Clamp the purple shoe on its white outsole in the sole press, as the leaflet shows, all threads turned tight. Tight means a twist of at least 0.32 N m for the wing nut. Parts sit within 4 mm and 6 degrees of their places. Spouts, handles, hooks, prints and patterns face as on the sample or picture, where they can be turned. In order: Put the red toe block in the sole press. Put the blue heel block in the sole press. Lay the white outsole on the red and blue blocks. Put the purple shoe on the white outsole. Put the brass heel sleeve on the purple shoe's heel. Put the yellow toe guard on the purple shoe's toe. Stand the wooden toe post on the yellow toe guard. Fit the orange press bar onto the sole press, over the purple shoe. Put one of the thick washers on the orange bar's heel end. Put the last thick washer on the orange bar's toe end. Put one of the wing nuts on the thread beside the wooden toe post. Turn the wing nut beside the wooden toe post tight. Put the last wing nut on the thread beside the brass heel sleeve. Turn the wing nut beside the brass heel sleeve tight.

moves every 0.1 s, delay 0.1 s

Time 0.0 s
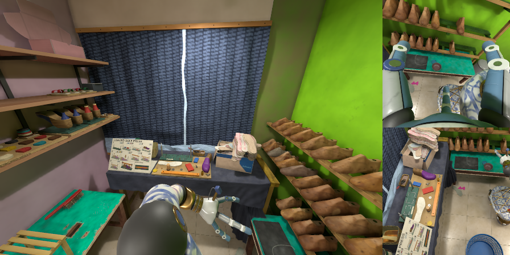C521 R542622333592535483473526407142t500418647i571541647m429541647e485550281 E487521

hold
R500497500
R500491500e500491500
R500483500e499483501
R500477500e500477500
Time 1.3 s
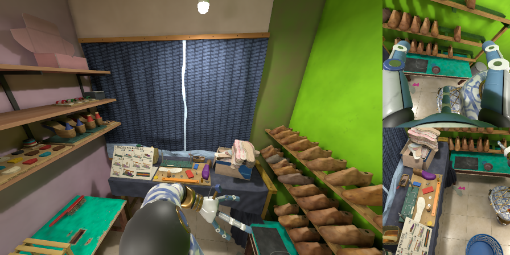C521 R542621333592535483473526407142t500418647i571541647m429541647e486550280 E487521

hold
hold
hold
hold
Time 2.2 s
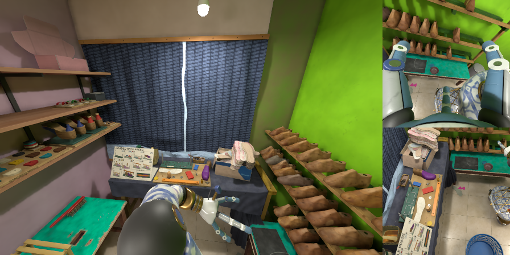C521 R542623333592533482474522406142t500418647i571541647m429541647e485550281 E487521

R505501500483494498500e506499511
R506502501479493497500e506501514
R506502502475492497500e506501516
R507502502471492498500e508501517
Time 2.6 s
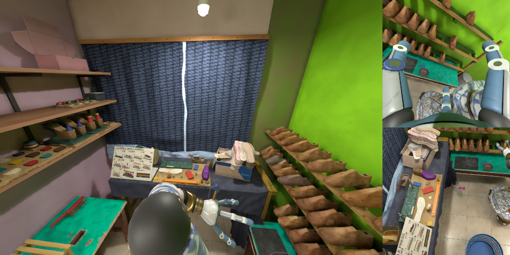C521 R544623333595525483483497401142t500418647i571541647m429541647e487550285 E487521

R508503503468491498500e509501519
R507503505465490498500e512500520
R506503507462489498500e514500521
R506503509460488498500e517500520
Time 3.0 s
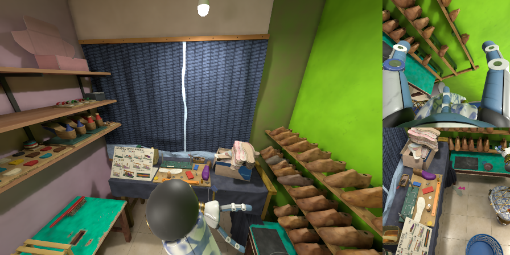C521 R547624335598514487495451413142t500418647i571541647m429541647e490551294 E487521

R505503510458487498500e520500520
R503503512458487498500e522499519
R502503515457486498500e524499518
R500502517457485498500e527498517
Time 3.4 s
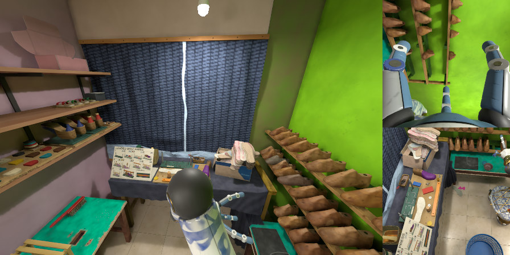C521 R549625341600505500505410458142t500418647i571541647m429541647e498551302 E487521

R498500518458485497500e529498515
R496498519460484495500e530498512
R494496520461483494500e532498510
R492493520464483494500e533497507
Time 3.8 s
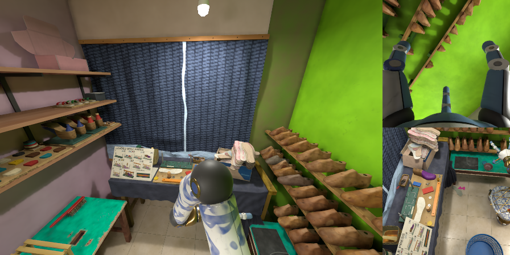C521 R547624349598504520500402519142t500418647i571541647m429541647e510550309 E487521

R490493520469483494500e534498505
R489499518475485498500e535500505
R488509516482489507500e536503507
R485522513489493518500e538506509
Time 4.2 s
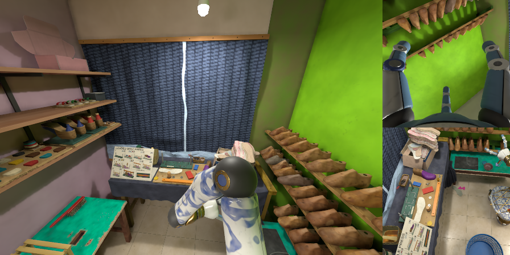C521 R543623358592511538487418556142t500418647i571541647m429541647e524550311 E487521

R480533510495498528500e541510511
R474537507499503537500e544513510
R469532506502508543500e547514506
R465522506505512546500e550515501
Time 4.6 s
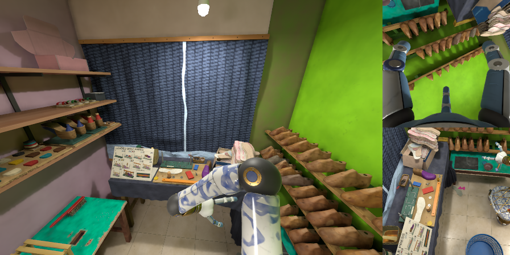C521 R533637362578551537521423561142t500418647i571541647m429541647e541554315 E487521

R463510507507515546500e550516496
R466498508508516544500e550516490
R472489508510516541500e549516485
R480484506511516537500e546515481
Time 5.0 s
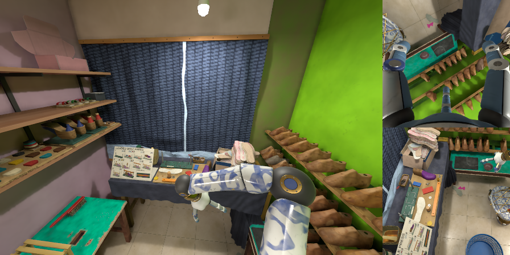C521 R518641365540586533574449544142t500418647i571541647m429541647e562560314 E487521

R487484502512517533500e542515478
R493486499511516528500e537514477
R496488497510515524500e533513477
R499490495509513521500e527511477
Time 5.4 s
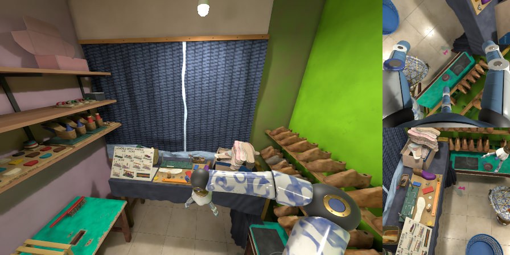C521 R513634366508590543597483518142t500418647i571541647m429541647e579566305 E487521

R500492494507511517500
R500493494506508514500
R500495495505506511500
R500496496504505508500
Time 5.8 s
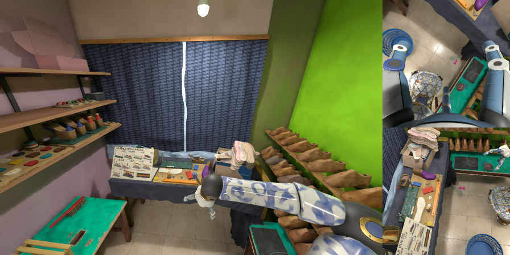C521 R512631364493585553600506503142t500418647i571541647m429541647e589570296 E487521

R500498497502503504500
R500499499
hold
hold
hold
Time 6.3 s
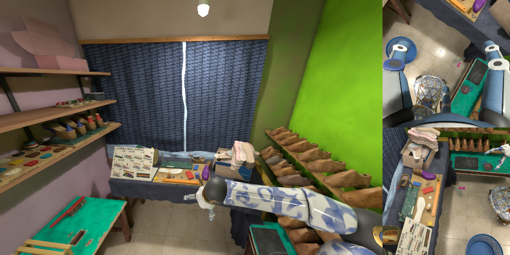C521 R512630363491583555599511500142t500418647i571541647m429541647e592571293 E487521

B501500500
B504500500
B508500501
B513500502
B517500502
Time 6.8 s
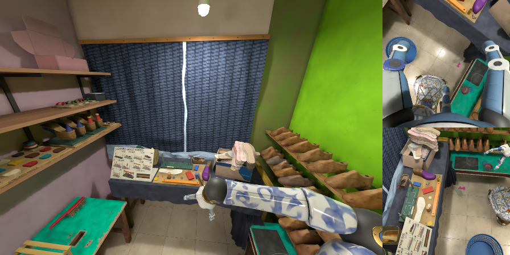C521 R512630363491583555599511500142t500418647i571541647m429541647e592571292 E487521

B520500502
B524500503
B527500503
B531500504
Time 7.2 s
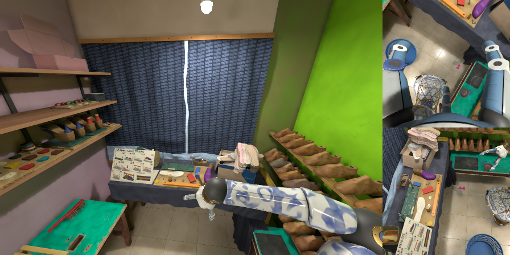C521 R512630363491583555599511500142t500418647i571541647m429541647e592571292 E487521

B534500504
B537501504
B540501504
B542500505
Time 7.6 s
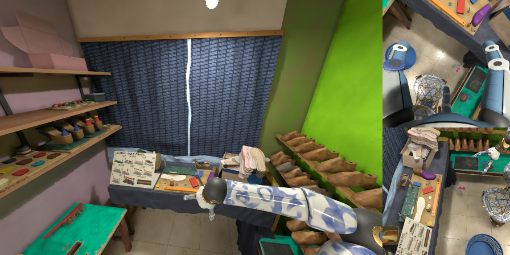C521 R512630363491583555599511500142t500418647i571541647m429541647e592571291 E487521

B544500506
B547500506
B549500505
B550500505
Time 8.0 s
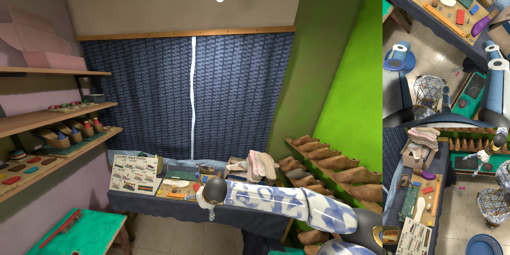C521 R512630363491583555599511500142t500418647i571541647m429541647e592571291 E487521

B550501506
B552501506
B552500506
B553500506
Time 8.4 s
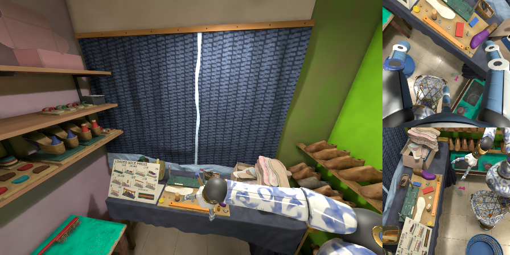C521 R512630363491583555599511500142t500418647i571541647m429541647e592571290 E487521

B552500506
B552501506
B551501506
B550500506
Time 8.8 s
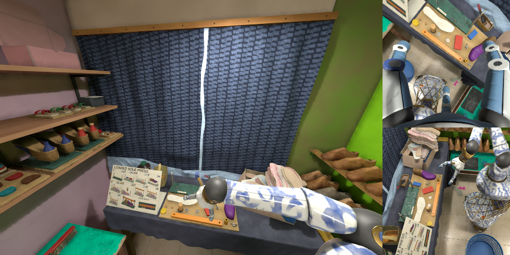C521 R512630363491583555599511500142t500418647i571541647m429541647e592571290 E487521

B548500506
B547500505
B544500505
B542500505
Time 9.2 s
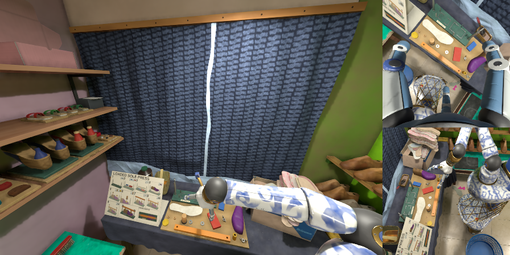C521 R512630363491583555599511500142t500418647i571541647m429541647e592571290 E487521

B540501505
B537501504
B533500504
B531500504
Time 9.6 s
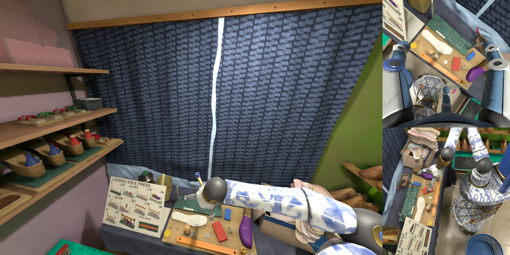C521 R512630363491583555599511500142t500418647i571541647m429541647e592571291 E487521

B528500503
B524500502
B520500502
B516500502
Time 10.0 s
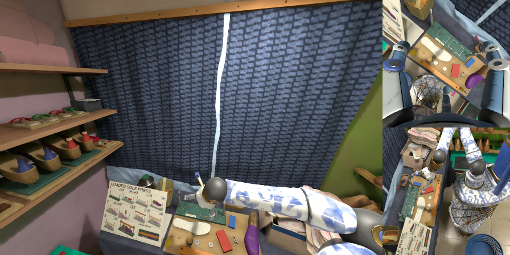C521 R512630363491583555599511500142t500418647i571541647m429541647e592571292 E487521

B512500502
B508500501
hold
hold
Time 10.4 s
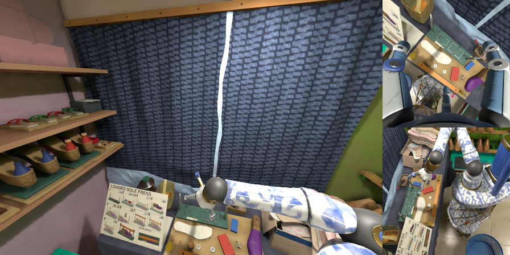C521 R512630363491583555599511500142t500418647i571541647m429541647e592571293 E487521

hold
hold
hold
R506505499498499499500t500503500i497498500m503498500
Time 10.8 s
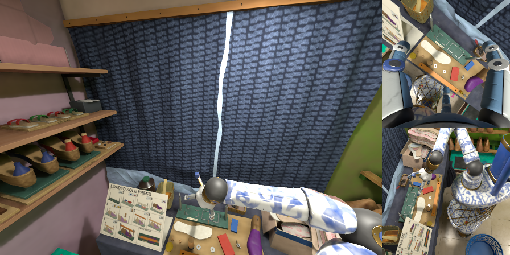C521 R512630363491583555599511500142t500418647i571541647m429541647e592571293 E487521

R512512498495498498500t500509500i492496500m508496500
R517522498493497497500t500512500i490494500m510494500
R519531498492496497500t500510500i491495500m509495500
R521538497492496497500t500508500i493496500m507496500
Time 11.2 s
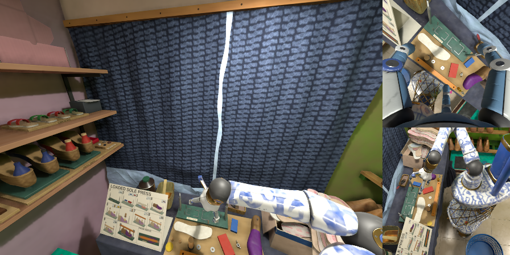C521 R518637362492587548600508503127t500428647i562536647m438536647e594574293 E487521

R523542497491496497500t500506500i497498500m503498500
R523544497491496496500t500501500i500500499m500500499e510520505
R523544497491496496500t500503501i488493501m512493501e509520506
R523543497490495496500t500497500i499499500m501499500e508520506
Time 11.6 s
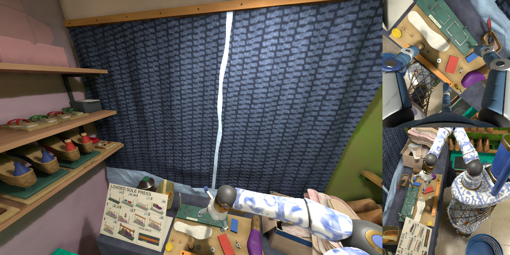C521 R528656361494593536600504508116t500434647i558533647m442533647e598582294 E487521

R523543497490495497500t500502500i495497501m505497501e506520507
R523544497490495497500t500500499i504502499m496502499e506520507
R523543497490496497500e505522509
R523543497490496497500e506523508
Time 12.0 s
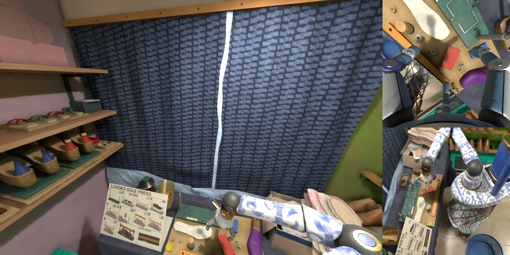C521 R538675359496598521599501515110t500435647i554531647m446531647e602591296 E487521

R523543497491495497500
R520540497492495497500
R517536497492496498500
R513529499493497498500e500516509
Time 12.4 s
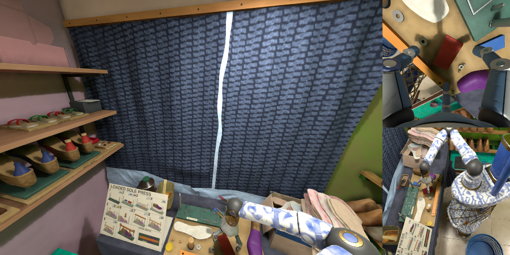C521 R547693357499600507598500522113t500435647i556532647m444532647e603600300 E487521

R509521499494498499500e499514508
R504511500497498499500e499509506
hold
hold
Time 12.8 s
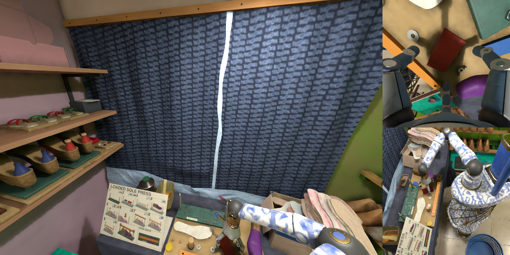C521 R551701357500600500597500525113t500435647i556532647m444532647e603606303 E487521

hold
R501505500t500505500i497499500m503499500
R502511500500500499500t500511500i492496500m507496500
R501514500t500513500i489494500m511494500
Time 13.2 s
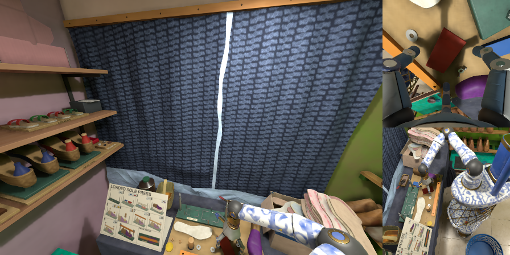C521 R551702357500600500597500525110t500437647i555532646m445532646e603607304 E487521

R500514500i489494500m511494500
R500512500i490494500m511494500
R500509500t500503500i490494500m510494500
Rt500504500i490494500m510494500
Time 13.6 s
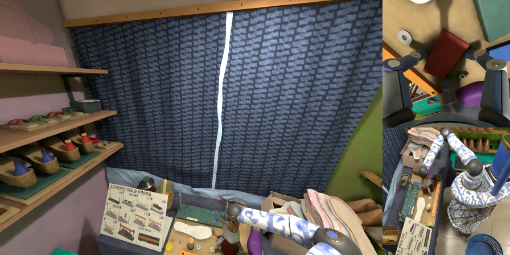C521 R551708357501600500597499525083t500449647i542525647m458524647e603610305 E487521

Rt500506500i491495500m505497500
Rt500510500i496497500m504497500
Rt500505500i499499500m501499500
R500500500t500504499i494496498m507495498
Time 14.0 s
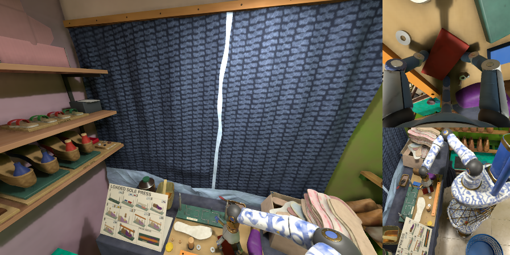C521 R551709357501600500597499525069t500454647i534521647m464521647e603610306 E487521

Rt500508498i487491496m514491496
R500499500t500512497i483489494m518489494
R500491500500498500500t500514497i485490495m513492496
R500481500500495500500t500518497i486488496m509493498e501490495
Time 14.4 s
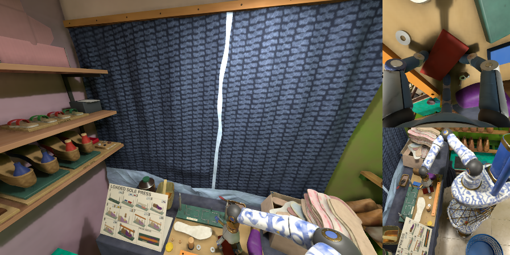C521 R551708357501600500597499526059t500454646i529520645m474517644e603610305 E487521

R500470500500492500500i490488497m505493499e501483492
R500461500500490500500t500517497i491487496m506492498e500477490
R500453500500489500500t500515498i491486496m506491498e499473488
R500448501500488500500t500515497i492485495e498472487
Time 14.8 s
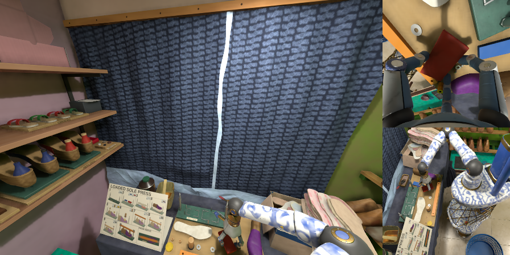C521 R551694357501600501593499537057t500455646i527519646m474517645e603603302 E487521

R500446502500487500500e497474488
R498447505500487500500e495477492
R495451514500486500500i492485496m504491498
R491455523499485500500
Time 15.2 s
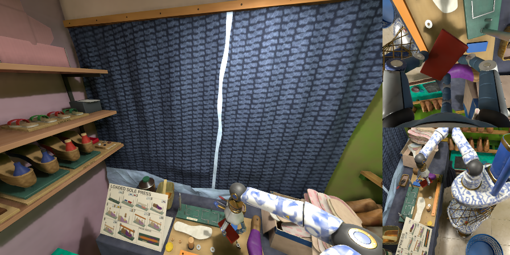C521 R551672359501600501584498554056t500454647i528518645m475516645e602592297 E487521

R486466534499485500500
R482477542500486500500i493485496m503491498
R480489548500485500500
R480499549501485500500m502491498e475514543
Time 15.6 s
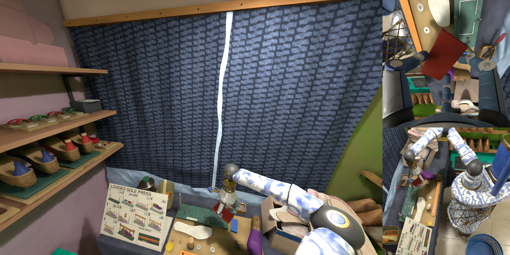C521 R544658373501600500570499571057t500453646i528517646m475516645e595588307 E487521

R480510548501485500500e475520541
R482521544501485500500e475523537
R485534536501485500500m501491499e479527531
R489543525501486500500
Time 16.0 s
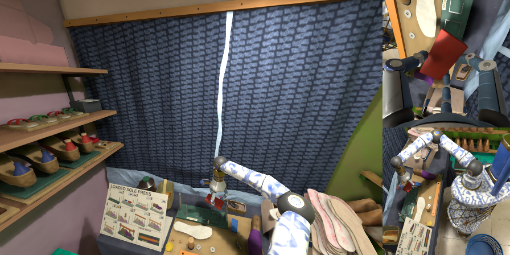C521 R536664393501600499553500585057t500453646i528517646m475515645e584595325 E487521

R494550514502487500500
R497552506502488500500
R499551501501488500500i493486496m500491498
R500546500501489500500
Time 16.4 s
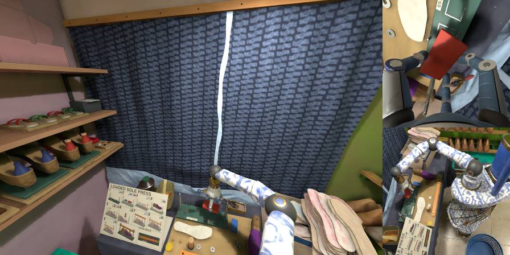C521 R533684399501600500535500594057t500453646i528517646m474515646e579607332 E487521

R500537500501490500500e501523502
R500526499501491500500
R500513499
hold
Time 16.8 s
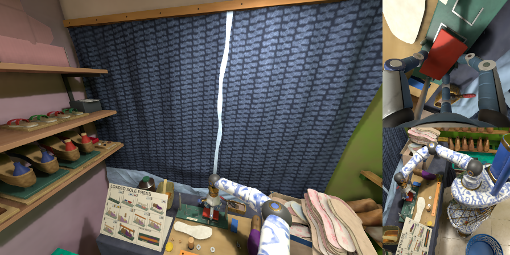C521 R533699399501600501522499598057t500453646i528516646m474515645e579616334 E487521

R501500500500500500500
hold
hold
R498503501500498500500
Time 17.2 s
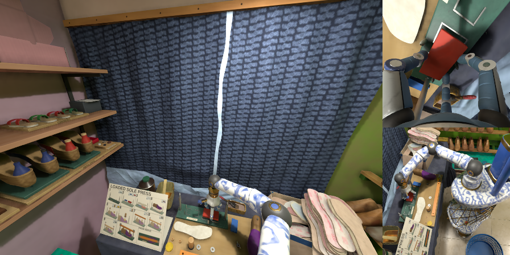C521 R534699399501600501521499598057t500453646i528516646m474515645e579617334 E487521

R497507502500496500500
R497508501
R499506500500498500500
R500505500
